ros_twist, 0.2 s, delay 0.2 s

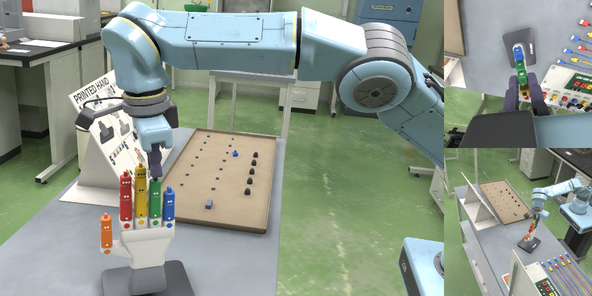R 662 186 1146, -11 -6 -99, -48 88 0, 15. Base. Camera 457 792 1430, 15 -92 -37, -98 -19 7

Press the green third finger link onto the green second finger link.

twist: {linear: {x: 0.000, y: -0.002, z: -0.042}, angular: {x: 0.00, y: 0.00, z: 0.00}}
gripper: {position: 0.000}
cmd_vel: {linear: {x: 0.000, y: 0.000}, angular: {z: 0.00}}
